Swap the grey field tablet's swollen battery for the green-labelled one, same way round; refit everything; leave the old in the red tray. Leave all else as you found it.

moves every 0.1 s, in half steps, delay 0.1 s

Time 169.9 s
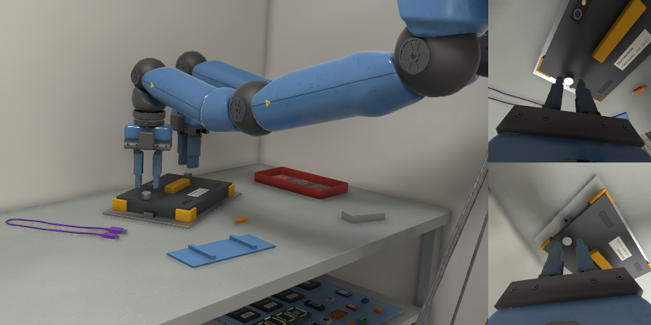C513 R474600666500600500560500420027e545549630 L457601617500600500600500503027e511547559

L501502498
R500502500 L501500498500498500500
hold
hold
R500498500500496500500 L500500500500506500505
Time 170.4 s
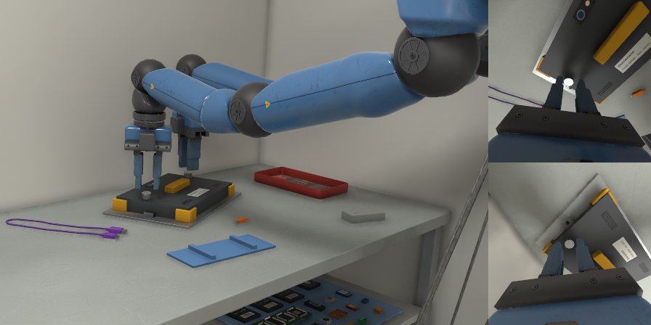C513 R474602666500600500560500420027e545549630 L457602617500600500600500505027e511548558

R500500500500490500500 L500500500500512500500
R500500500500482500500 L500500500500520500500
R502500501500476500500 L501500498500528500500
R500500500499470502500 L501500498500534500500
R501502498499466502500 L500500500500536500500
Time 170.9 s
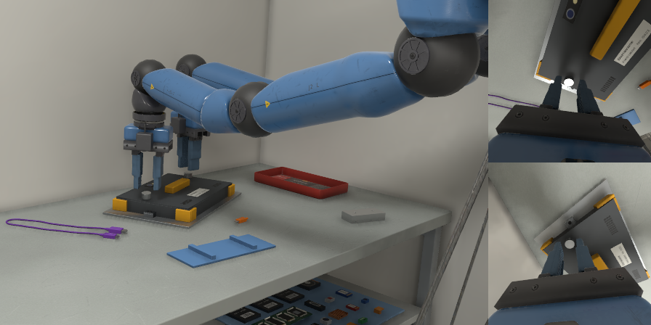C513 R474602666500600500571500430027e545549630 L457602616500600500599500487032e511547558

R501502498500466500500 L500500500500538500500
R500502500500466500500 L502500501500538500500
R500500500500470500500 L502500499500538500500
R502500501500476500500 L500500500500538500500
R502500501500484500500 L500500500500536500500
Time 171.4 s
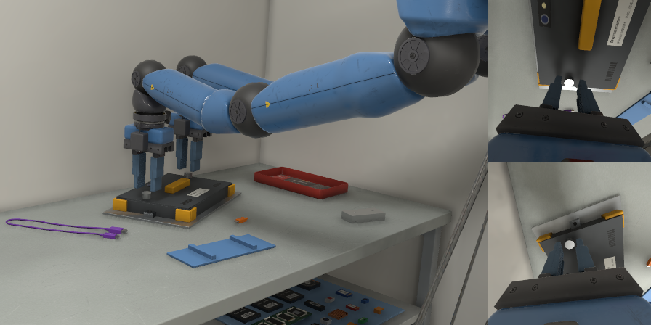C513 R474602666500600500590500456027e545549630 L457602617500600500586500450032e511547558

R500500500500490500500 L500500500500536500500
L501500498500538500500
L501500498500538500500
L500500500500538500500
L500500500500538500500
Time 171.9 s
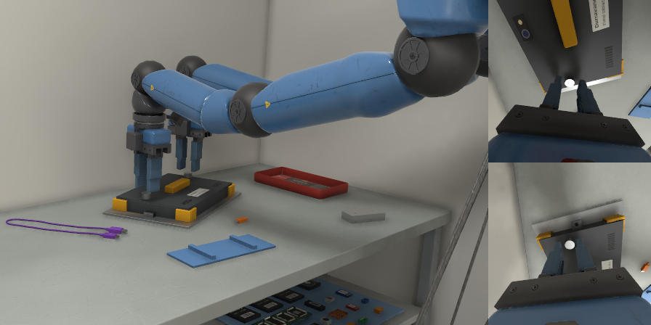C513 R474602666500600500592500461027e545549630 L457602616500600500566500425032e511548558

L502500501500536500500
L502500501500536500500
L500500500500538500500
L501500498500538500500
L501500498500538500500
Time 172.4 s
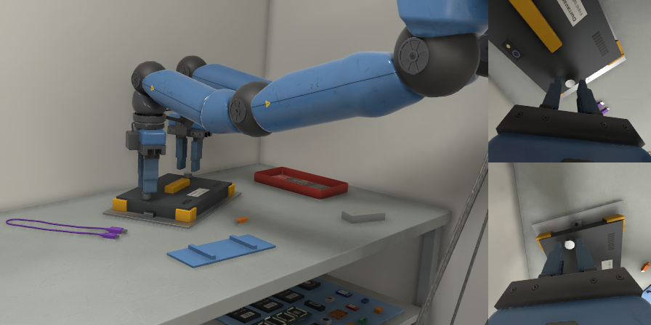C513 R474602666500600500592500460027e545549630 L457603617500600500532500405032e511548558

L500500500500536500500
L500500500500534500500
L500500500500530500500
L500500500500520500500
L500498500500510500500
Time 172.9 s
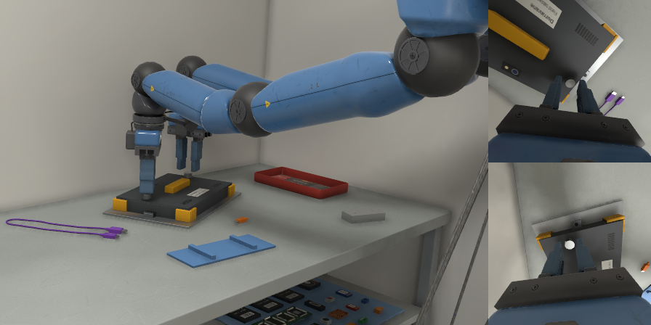C513 R474602666500600500592500460027e545549630 L457603617500600500504500400032e511547558

hold
hold
hold
R502508499 L502500501500504500500
R502518499 L502500501500508500500
R500522500 L501500498500514500500
